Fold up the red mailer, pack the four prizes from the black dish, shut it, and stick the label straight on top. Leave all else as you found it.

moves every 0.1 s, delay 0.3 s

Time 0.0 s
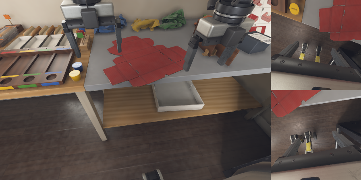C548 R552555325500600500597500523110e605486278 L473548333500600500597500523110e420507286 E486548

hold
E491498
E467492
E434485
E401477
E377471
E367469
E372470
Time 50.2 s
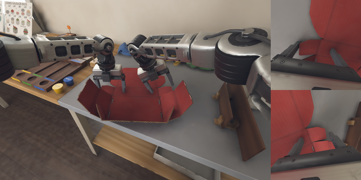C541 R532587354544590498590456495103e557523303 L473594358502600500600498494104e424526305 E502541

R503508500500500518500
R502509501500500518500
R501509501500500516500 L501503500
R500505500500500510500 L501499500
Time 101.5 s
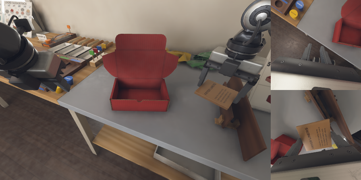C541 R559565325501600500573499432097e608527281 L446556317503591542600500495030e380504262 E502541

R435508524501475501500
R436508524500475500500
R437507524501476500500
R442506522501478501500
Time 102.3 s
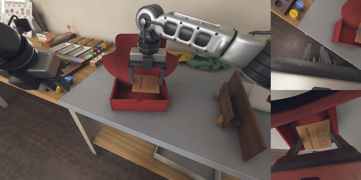C541 R506572344501600500600499495097e562527303 L446556317503591542600500495030e380504262 E502541

hold
hold
R501514500
R500529500
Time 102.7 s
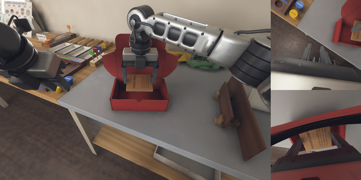C541 R505572345500600500600500496097e562527303 L446556317503591542600500494030e380504262 E502541

R500537501
R500534501
R500528500
R500521500
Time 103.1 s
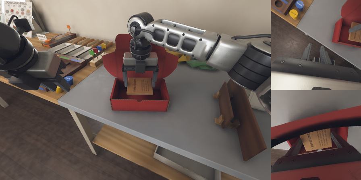C541 R505580345500600500600500496097e563532303 L446556317503591542600500494030e380504262 E502541

R500515500
R500511501500500500513
R500506500
hold
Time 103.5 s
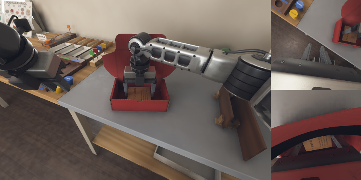C541 R505591345500600500600500496097e563537302 L446556317503591542600500494030e380504262 E502541

hold
R500496500
R500477500
R502456500
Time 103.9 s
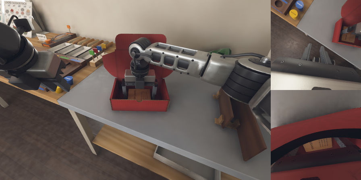C541 R505593345500600500600500496110e563538302 L446556317503591542600500494030e380504262 E502541

R510449496500503500500
R522454492500508500491
R540470486500515500500
R555485480500520500494
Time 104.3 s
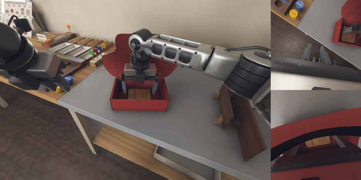C541 R506581345500600500600500496110e565531302 L446556317503591542600500494030e380504262 E502541

R563493477499523500500
R564493477499523500493
R563494477499523500500
R563494476499523500495
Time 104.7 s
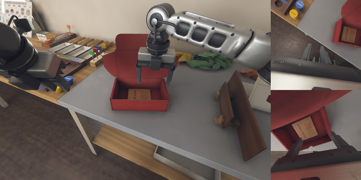C541 R524569338500600501596500473095e586528296 L446556317503591542600500494030e380505262 E502541

R563494475499523500500
R562495474499523500500
R560496470499521500500
R559498466499520499500
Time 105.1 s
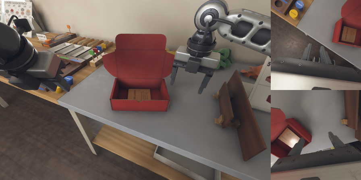C541 R551566328500600501582500442083e608528281 L446556317503591542600499494030e380505262 E502541

R556499462500519500500
R554500460500518500497
R554500460499517500500
R554500460499517500500
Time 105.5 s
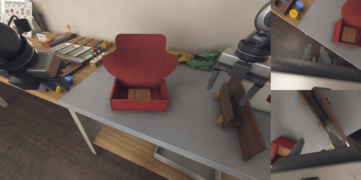C541 R576565314500600500560500420083e623529258 L446556317503591542600499494030e380505262 E502541

R553500459499517500500
R553500459500517499500
R553501459500517499500e498501442
R553501459499518500500e493503448
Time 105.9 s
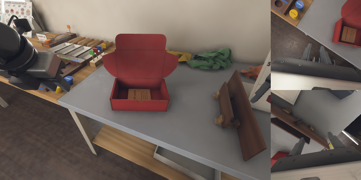C541 R599565297500600500537500407080e629529231 L446556317503591542600499494030e380505262 E502541

R553500460499518500500e489500453
R553501459499517500500e486490455
R553501459500517500500e484479460
R553499459500517499500e485480469
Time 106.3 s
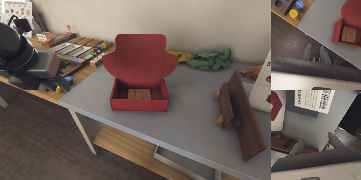C541 R622565279500600500512500401080e626530207 L446556317503591542600500494030e380505262 E502541

R553499460500517499500
R553500460500517500500
R554500459499517500500
R551502461499517499500
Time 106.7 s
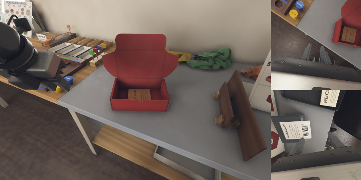C541 R644564261500600500487500401080e620523193 L446556317503591542600500494030e380504262 E502541

R539513470500513499500e500502499
R525524481500508499500e501508499
R512530493
R503530499
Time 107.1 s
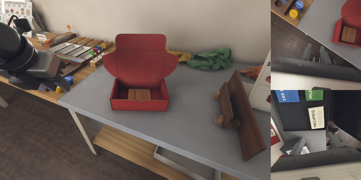C541 R666565244500600500463500407080e618521191 L446556317503591542600500494030e380505262 E502541

R500520501500500500500
hold
hold
hold
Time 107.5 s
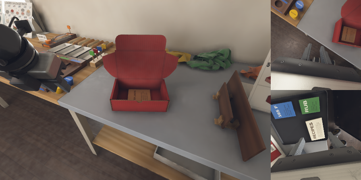C541 R670578240500600500459500409080e619525190 L446556317503591542600500494030e380505262 E502541

hold
R500510500
R500519500
R501523501
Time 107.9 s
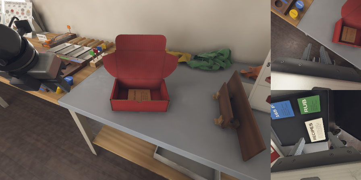C541 R670578240500600500458500409080e619525190 L446556317503591542600500494030e380505262 E502541

R501522501
R500518501
R500514500e501506501
R500512500
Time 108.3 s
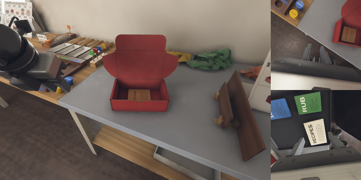C541 R671587241500600500458500409080e619526191 L446556317503591542600500494030e380505262 E502541

R500511500500500500484
hold
R500502500
hold
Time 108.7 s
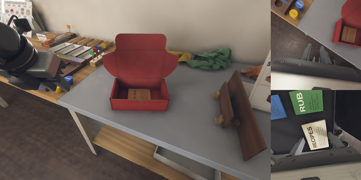C541 R671592241500600500458500409080e619527191 L446556317503591542600500494030e380504262 E502541

R500498500
R500482500500500500492
R500463499
R500454499
R499454501500499500500e500493501
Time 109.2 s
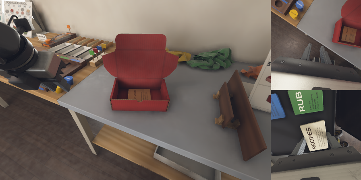C541 R671590241500600500459500409069e619526191 L446556317503591542600500494030e380504262 E502541

R491457507500497500500e500495501
R481463515500494500500e500496501
R465477527499489500500e501498502
R452492537500484500500e503500505
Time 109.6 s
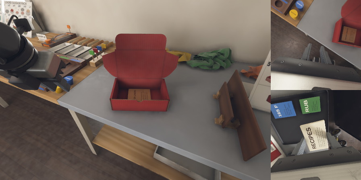C541 R669570242500600500460500408069e619523191 L446556317503591542600500494030e380504262 E502541

R446499542500482500500e505501509
R445500542500482501500e508502515
R444500543500482501500e511504521
R444501543500483501500e513505527
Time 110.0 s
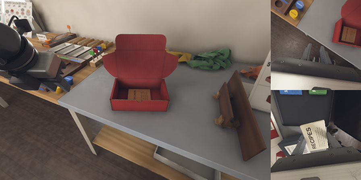C541 R651564256501600500480500402069e620523192 L446556317503591542600500495030e380505262 E502541

R445500543501483501500e514506535
R445500542500482501500e514507543
R444500542500482500500e513509552
R444501542500482500500
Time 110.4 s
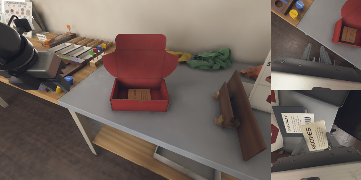C541 R628564274501600500506500400069e625524204 L446556317503591542600500495030e380504262 E502541

R445500543501482501500
R445500542500482501500
R445500542500483500500
R445500542501483500500e484509569
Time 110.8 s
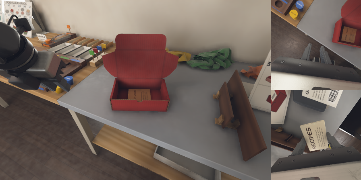C541 R604564293501600500532499405069e629529228 L446556317503591542600500494030e380504262 E502541

R445500542501482500500e477503566
R444500541501481501500e473493560
R442502538500480501500e469486554 Le500499500
R441503534501480500500e465484549
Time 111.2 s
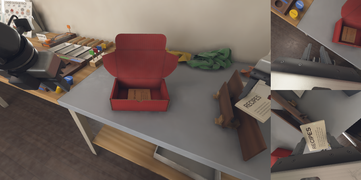C541 R581564311501600500556499417069e623533258 L446556317503591542600500495030e380504262 E502541

R439505530501479500500e459490547
R437507527501477500500e456497543
R436508525500476501500e451501540
R435508524500476501500e448500535
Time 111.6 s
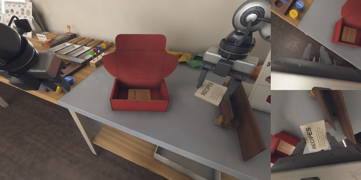C541 R556566326501600500578499437069e608528281 L446556317503591542600500495030e380504262 E502541

R435509524501477501500
R435508524501477500500
R437508524501476500500
R442507522501478501500
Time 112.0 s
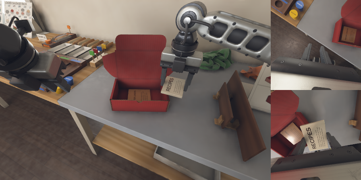C541 R528570336500600500595499467069e586528296 L446557317503591542600500495030e380505262 E502541

R464504514501486501500
R487502506
hold
hold
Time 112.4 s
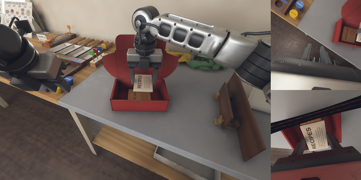C541 R505572345501600500600499496069e563528303 L447557317503591542600500495030e381505262 E502541

hold
hold
R501517500
R500535500
R500540501
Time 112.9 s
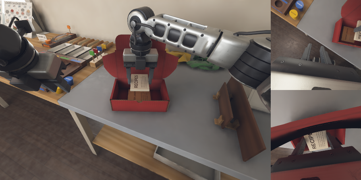C541 R505573345500600501600500497069e562528303 L446556317503591542600500494030e380505262 E502541

R500533501
R500524500
R500516499500500500513
R500508500
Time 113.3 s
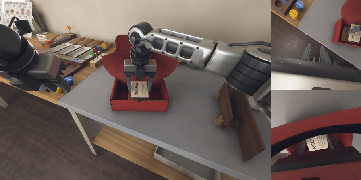C541 R505584345500600500600500497069e563534302 L446557317503591542600500494030e380505262 E502541

hold
hold
R500496500
R500476500
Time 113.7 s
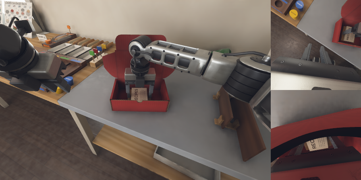C541 R505592345500600501600500497082e563537302 L446556317503591542600500494030e380505262 E502541

R502456499500501500503
R515452494500506500500
R532461488500512500506
R549475483500518500500
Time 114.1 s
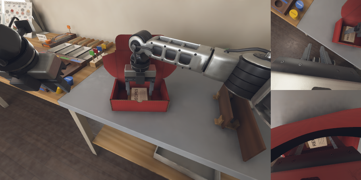C541 R505582345500600501600500496083e563533303 L446557317503591542600500494030e380505262 E502541

R559487479499523500505
R563492477499525500500
R564493476499525500504
R564493476499524500500
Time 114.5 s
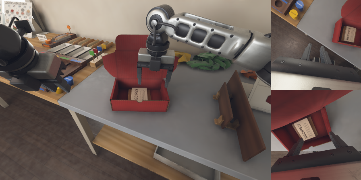C541 R524570338500600501596500472094e582528298 L446557317503591542600499494030e380505262 E502541

R565493476499524500503
R565494475499524500500
R564495475499523500500
R563497474499521499500
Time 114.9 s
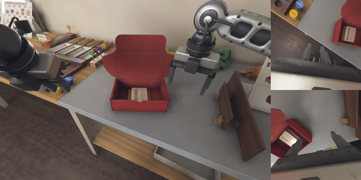C541 R551567328500600501580500440101e605528284 L446557317503591542600499494030e380505262 E502541

R563498472500519499500
R562499471500517500500
R562500471499516500500
R561501472499516500500
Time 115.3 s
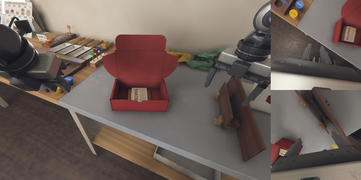C541 R578565317500600501558500418101e621529262 L446557317503591542600499494030e380505262 E502541

R561501472499516500500
R562500471500516500500
R562500471500515499500
R561500471500515499500e502501462
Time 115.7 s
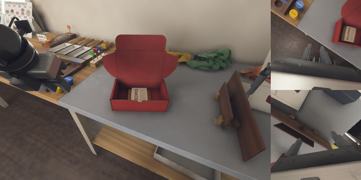C541 R604565304500600500536500407101e629530239 L446557317503591542600499494030e380505262 E502541

R561500472499516499500e499502469
R562500472499516497500e499502475
R563500471499516495500e498501480
R563500470499516494500e498501484
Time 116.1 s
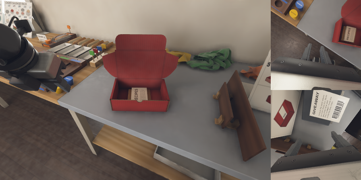C541 R630564291500600500514500401101e629529222 L446556317503591542600500494030e380504262 E502541

R563500471498516493500
R563500471498516492500
R563500471498515492500
R564500471499515492500
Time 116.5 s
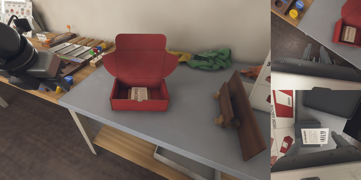C541 R657564278507600497490498401101e628529215 L446556317503591542600500494030e380504262 E502541

R563500472499516492500
R560499474499515493500
R557499476498514493500
R546508480498511494500
